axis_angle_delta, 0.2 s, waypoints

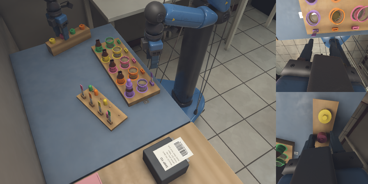R 595 -168 75, 0 0 -100, 63 -78 0, 48. L 260 240 144, 0 0 -100, -10 -99 0, 51. Base. Camera 555 880 792, -22 -60 -77, -94 34 0

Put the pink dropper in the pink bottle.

right position: -0.1 0.0 0.0; gripper: 1.4
left position: 0.0 0.0 0.0
base: 0.0 0.0 0.0
